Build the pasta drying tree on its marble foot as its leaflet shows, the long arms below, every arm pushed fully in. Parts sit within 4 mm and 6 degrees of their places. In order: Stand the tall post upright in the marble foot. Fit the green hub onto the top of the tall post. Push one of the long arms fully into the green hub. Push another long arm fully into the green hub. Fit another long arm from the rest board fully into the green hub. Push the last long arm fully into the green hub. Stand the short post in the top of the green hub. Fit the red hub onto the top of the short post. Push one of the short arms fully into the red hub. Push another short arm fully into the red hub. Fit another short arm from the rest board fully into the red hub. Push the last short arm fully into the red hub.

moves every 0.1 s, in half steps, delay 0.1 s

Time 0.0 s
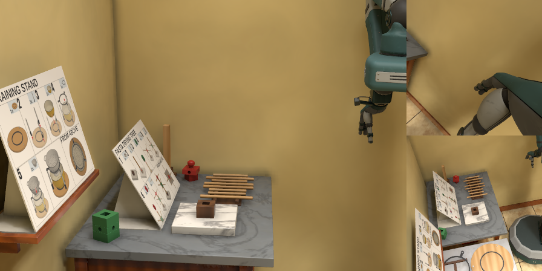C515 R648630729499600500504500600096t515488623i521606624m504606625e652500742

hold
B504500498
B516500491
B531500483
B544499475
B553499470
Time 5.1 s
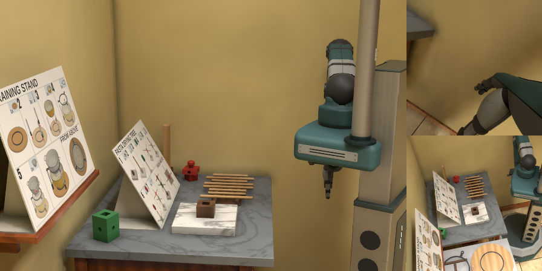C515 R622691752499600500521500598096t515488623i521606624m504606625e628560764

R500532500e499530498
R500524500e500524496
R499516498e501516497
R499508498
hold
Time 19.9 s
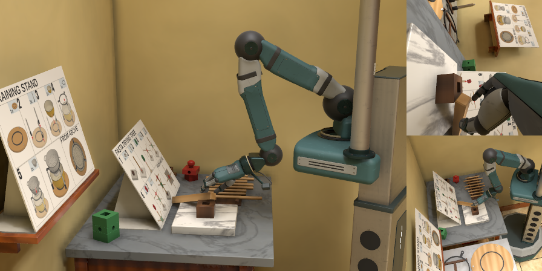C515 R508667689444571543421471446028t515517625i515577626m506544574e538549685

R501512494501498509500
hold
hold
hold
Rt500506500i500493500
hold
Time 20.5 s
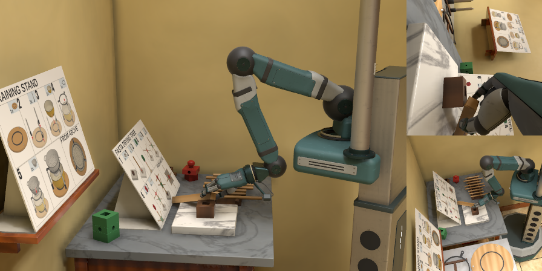C515 R508670687438566542425465445028t515517625i515577626m506544574e533559684

Rt500505500i500493500
Rt500505500i500492500
Rt500505500i500492500
Rt500505500i500492500
Rt500505499i501492499
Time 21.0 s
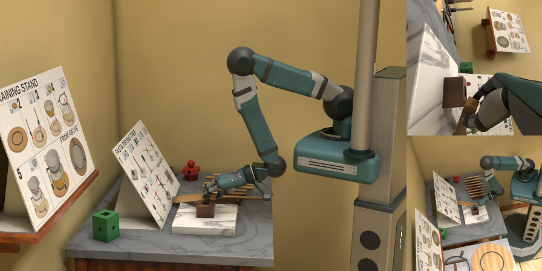C515 R508670687438566542425465444013t515526625i515564626m506544574e533559684

Rt500502499i501495498
Rt500507498i501492497m500500499
Rt501512497i502489496m500500497
Rt501513497i502489497
Rm500500497
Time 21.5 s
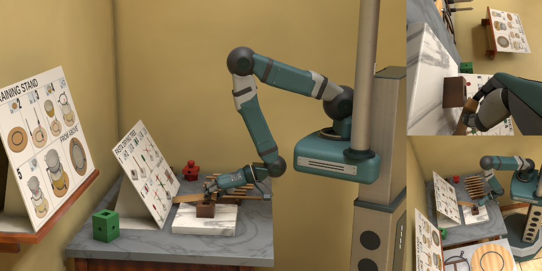C515 R508670687438566542425465445011t515527624i516561625m506544573e533559684

Rm500500497
Rm500500497
hold
R495488503497502495500m500500497
R484464508490506487500
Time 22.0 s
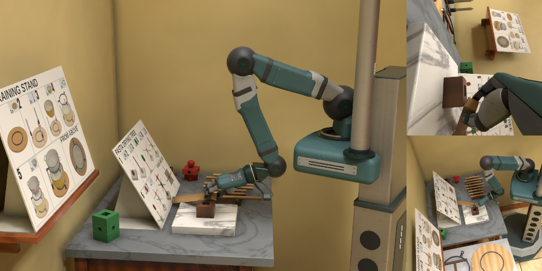C515 R508670687438566542425465445011t515527624i516561626m506544569e533559684

R474446516485510483500m500500497
R469438522485512479500
R464440525486514478500t502512497i501488496m500500497
R461442531487514480500
R458446535489514479500
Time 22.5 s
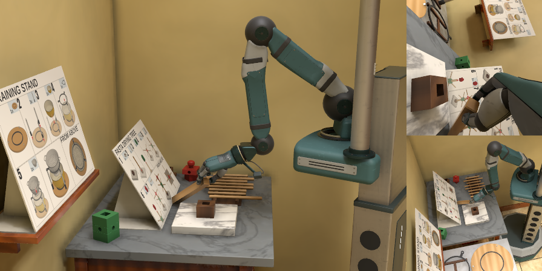C515 R501656692455581539414473457011t516527624i516561626m506544564e554529688

R455450537491514477500
R453456541492514476500
R453464546492512476500
R451468547495512477500
R451472549495510477500
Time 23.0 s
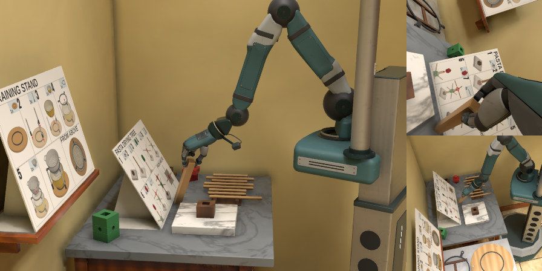C515 R490646702476590536406487469011t516527624i515561626m506544564e565520690

R464462541497508480500
R487446525498504489500
R505440511500502496500
R512446504
R508464502t500512497m500501499
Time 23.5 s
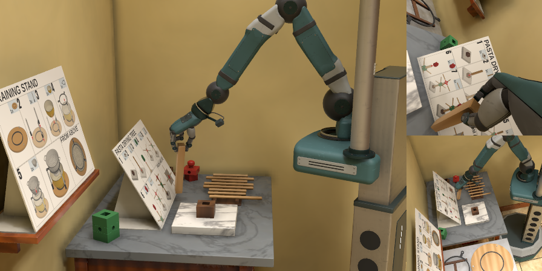C515 R484634710491593535403500475011t516527624i515561626m506544564e572516691

hold
hold
hold
hold
R505488485493506497500
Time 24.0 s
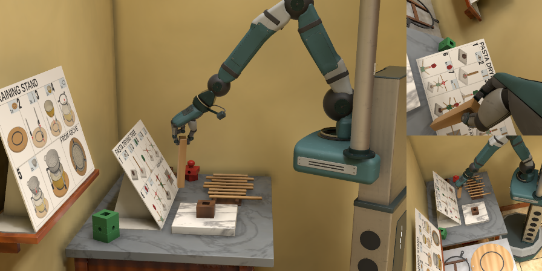C515 R485629710491593535403500475011t516527624i515561626m506545563e576515691

R508478467484512493500
R512468448476518491500
R515464437471522487500
R522464432471526483500
R524466433471528480500
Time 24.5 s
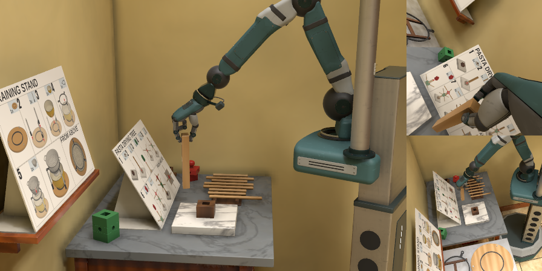C515 R488623699501598519401504487011t516527624i515561626m506545563e581512688

R522474441474528481500
R521488450481524484500
R514506465488516489500
R507520481493508493500
R502518492
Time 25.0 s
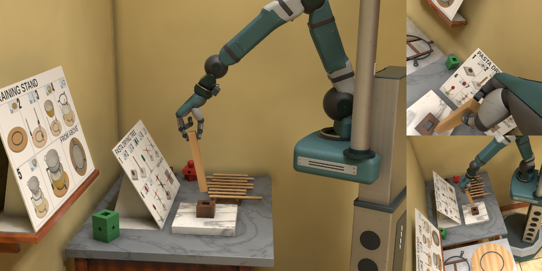C515 R494619685518598497402518507011t516527624i515561626m506545563e585510685

hold
hold
hold
R502504487500498500500
R501508476500494500500
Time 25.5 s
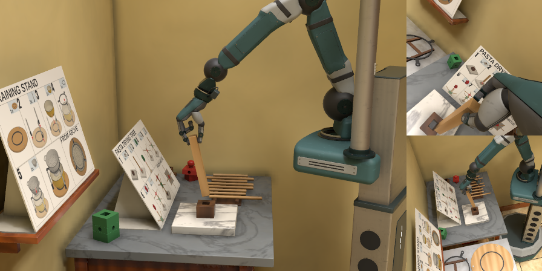C515 R494621684519598496402519508011t516527624i515561626m506545563e583511685

R502510473500494500500
R503512475500494500500
R504512483
R500512493t499512497
R496512498
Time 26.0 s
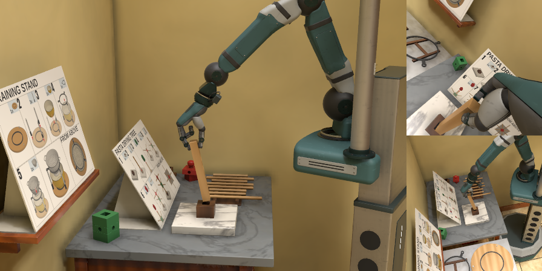C515 R495624678519598497402519504011t516527624i515561626m506545563e582511683

R493510500
R494508499
R497508499
hold
R504506502
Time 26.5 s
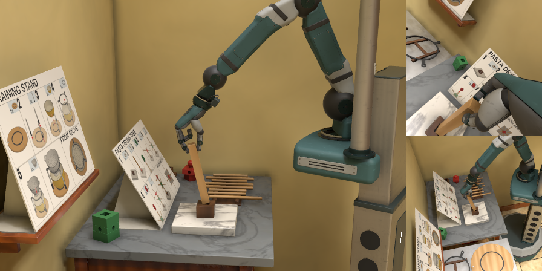C515 R494626678519598496402519504011t514527624i515561626m506545563e579512683

R518504503500502507500
R533504503498504515500
R541506505497506518500
R539508506497506518500t502512497i502489497
R535506507497506518500
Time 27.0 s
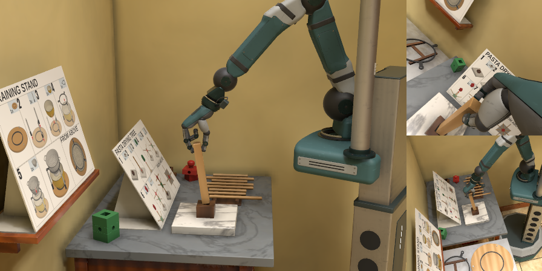C515 R499627678510599495401510506011t514527624i515561625m506545563e585510683

R532506506498504515500
R521506503499502510500
hold
hold
R500486500504494500500t501510498i501490497
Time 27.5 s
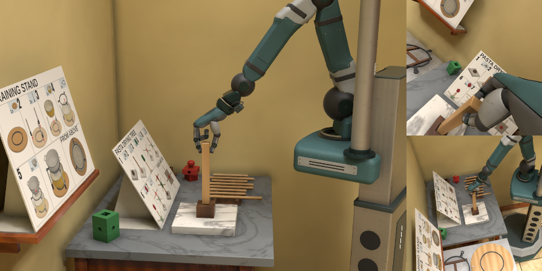C515 R504627679498600493400498509011t515528624i516561626m506545563e592508684

R502468499510488501500t501509498i501491497
R501470497517476504500t502507499i501492498
R502482496524466504500i501494498m500499501
R501490494528462504500t501506499
R501490494528460504500m500499502
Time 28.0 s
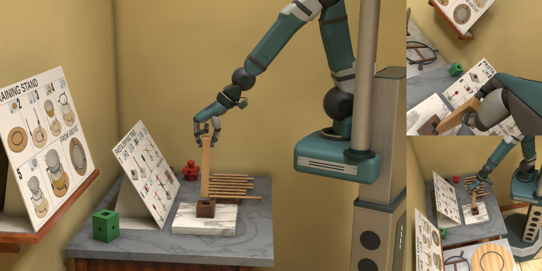C515 R504622679495600508401496488011t516527625i516561626m506545563e597507683

R501490494529460505500i500495499m500500502
R503490493528462506500t500505499m500500502
R502492496524468504500m500500502
R502494496518476503500
R501498497511486503500m500500502
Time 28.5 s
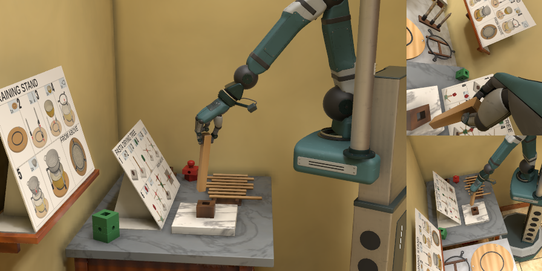C515 R504619679486595528410499457011t516527625i515562626m506544566e599507683

hold
hold
hold
R497498507495508496500t500509498i502491497
R492498514490518492500t500512497i502488496m500500498
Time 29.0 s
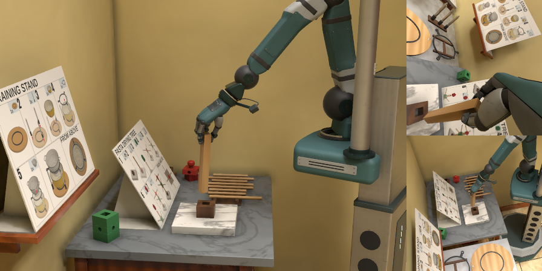C515 R504619678483593531413500452011t516527625i515562626m506544567e600507683

R486500523485528488500m500500497
R483502529482534486500t500513497i501488497
R481500533481538484500t501513497m500501498
R480500536481540484500m500501498
R481500538479542485500
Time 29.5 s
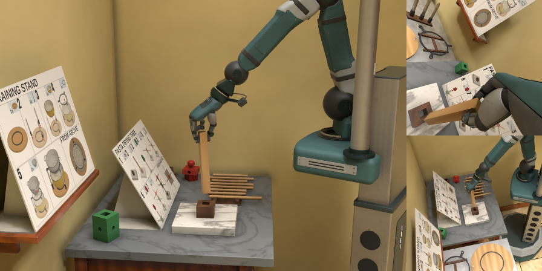C515 R501620684501598519403506475010t515527624i515561626m506544564e594508684

R483502537481542484500
R483506534484538486500
R486512530486532490500
R492522521490522492500
R496528512495512496500
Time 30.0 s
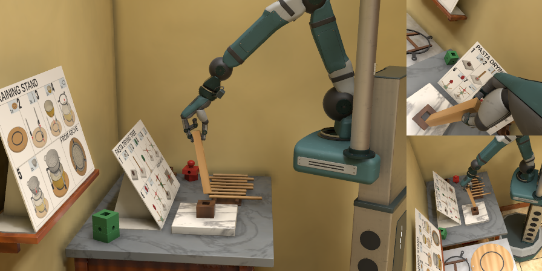C515 R497621691518598499402518509011t515527624i515561626m506545563e586510686

R499518506
R499506503500502500500
hold
hold
R497502488500496500500
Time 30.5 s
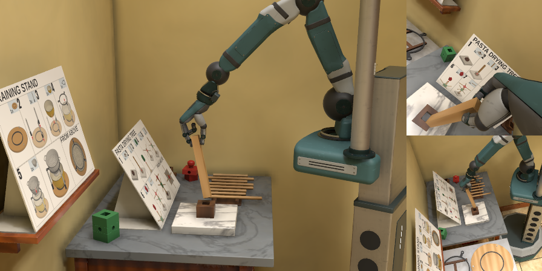C515 R497625693520598495403520515011t515527625i515561626m506545563e582511687

R496504474500492500500
R494504471500492500500
R494506475500494500500
R498512485
R500514496
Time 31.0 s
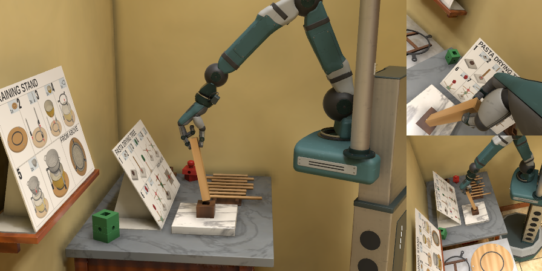C515 R495626688520598496403520510011t515527625i515561626m506545563e581512686

R496510505500502500500
R492506510
R494506506500502500500
R498508501
hold
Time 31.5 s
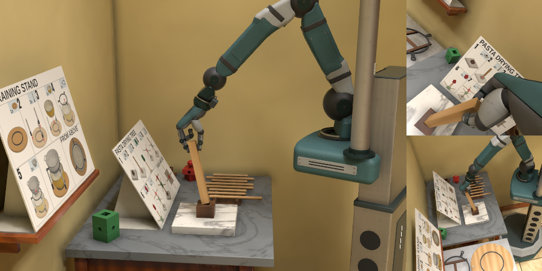C515 R494629689520598496403520511011t515528624i515561626m506545563e578513686

R505502497499500503500
R518500487498500508500
R530500477498502515500
R539502471497502521500
R540504470496502524500
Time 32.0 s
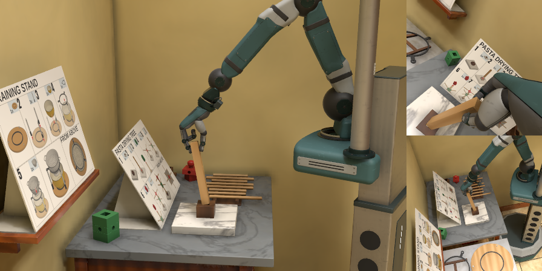C515 R497629686513599495402514511011t515528624i515561626m506545563e582512685

R536504471495500522500
R531506474497500518500
R520504483497500511500
hold
hold
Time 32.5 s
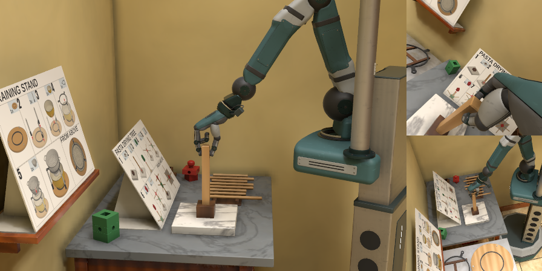C515 R504630680496600492401497512011t515528624i515561626m506545563e590509684

hold
R499510498
R498520497499500498500
R498524497
R499522498
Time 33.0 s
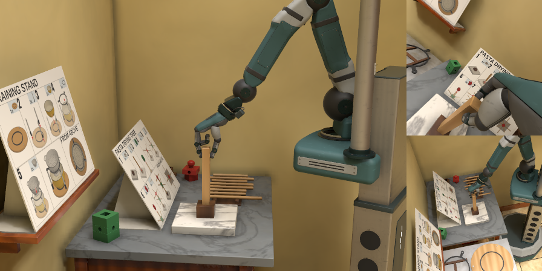C515 R504632679496600492401497512011t515528624i515561626m506545563e588510684

R500520500
R501518502
hold
R502504499
R502500499
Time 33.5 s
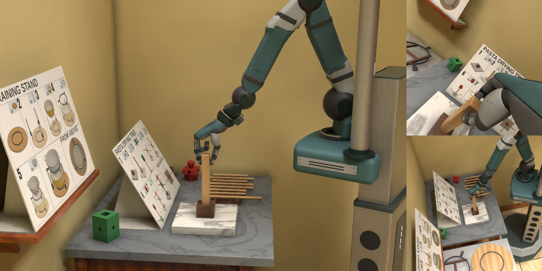C515 R504637679496600492401497512011t515528624i515561626m506545563e583511684

hold
Rt501509498i501491497
Rt500503499i500497499
Rt500499500i500501500
Rt500497500i500503500
Rt500495500i499505500
Rt500495500i499508499m500498503
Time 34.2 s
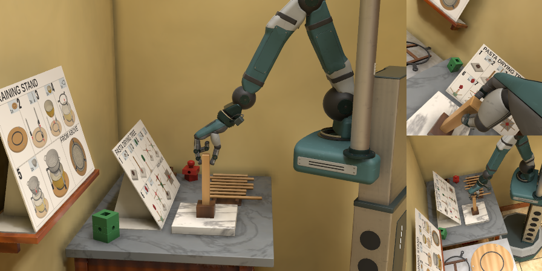C515 R504637679496600492401497512015t515525625i515564626m506545563e583511684

Rt500499500i500505499m500499503
Rt500503500i500501500m500499507
R500500504498502501500m500500505
R506496525498508501500i500499500
R512490546500514500500m500500502
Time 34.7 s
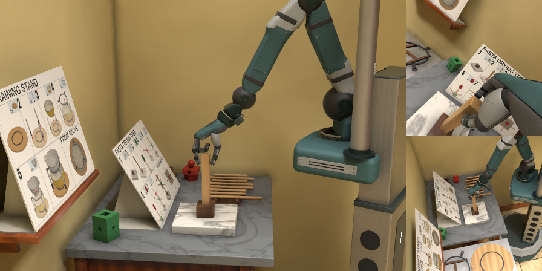C515 R504637680496600491401497513017t515525625i515569626m506543570e583511684

R517476562502514499500m500500502
R517462558506508499500i500499500m500500502
R503460508504496500500m500500502
R489464455500488500500m500500502
R483474442497488499500m500500502
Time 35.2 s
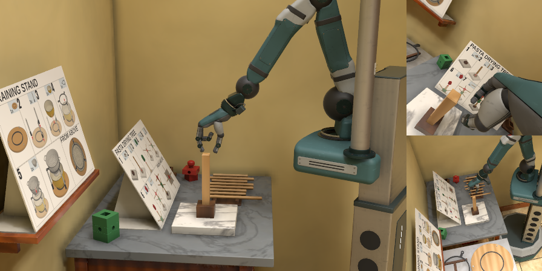C515 R507629688495600493402497518016t515525625i515568626m507543572e592508686

R487484456497492499500
R494492475
hold
hold
hold
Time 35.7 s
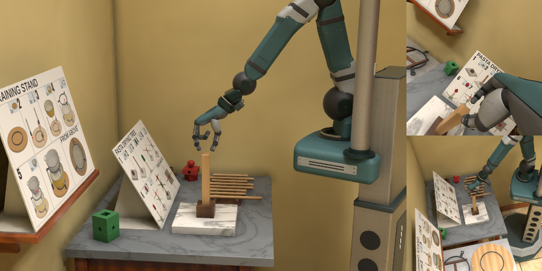C515 R505626680496600491401497513016t515525625i515568626m507543574e594508684

hold
Rt500496501i500505501m499500505
Rt500485502i501517502m499502520
Rt500473501i501528500m498523542
Rt500469498i504528498m497555544
Rt501478496i506520496m499553527
Ri505510498m500537508
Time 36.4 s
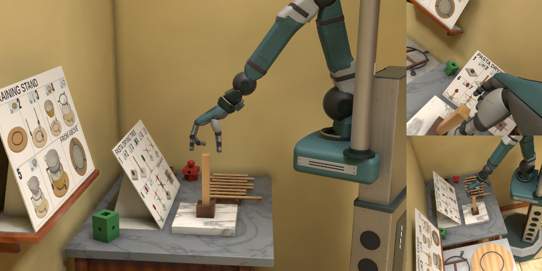C515 R505626680496600491401497513067t515499626i517596626m504567618e594508684

Rm501517500
Rm500508499
hold
Rt499503501i500497501m500499499
R492500484504490502500t499510502i500485502m500488500
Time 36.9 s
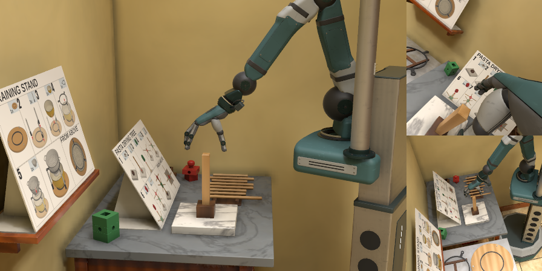C515 R505626680496600491401497513096t516488623i521606624m504606625e594508684

R479502462509478506500i500485501m500488500
R460506435515464509500i500494500m500489500
R442510414522452512500t500504500i500498500m500495500
R426520407528446515500i500499500m500497500
R415532412530446519500t500503500
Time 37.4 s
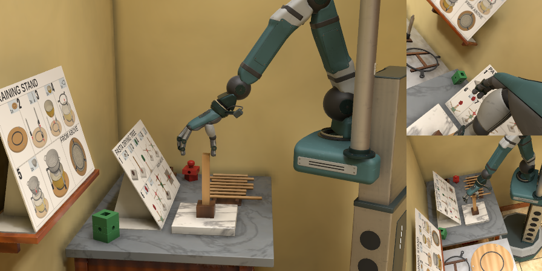C515 R496627668491600501401491487079t515499625i521593626m504592625e586510681

R407544426534448524500t500503500
R399554440536452527500i500499500m500498500
R393562456536456527500t500499500i500500499m500500501
R391568469538462528500t500501500i500499500m500499500
R392570478538464528500t500499500i500501500m500501500
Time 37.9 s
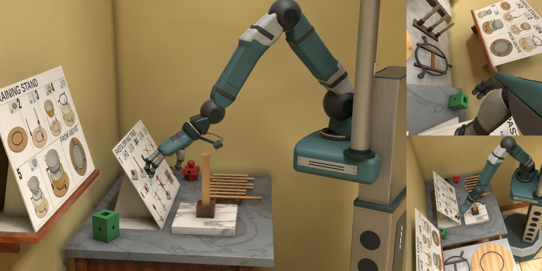C515 R469639651466591523421486440073t515502625i521590625m504590625e560524672

R391570480540466530500t500501500i500499500m500500499
R397568482537470529500t500505500i500496500m500498499
R408562484535474526500t501510501i500493501m500497500
R430548489527480521500t500500499i500502500m500501500
R453532492519486516500
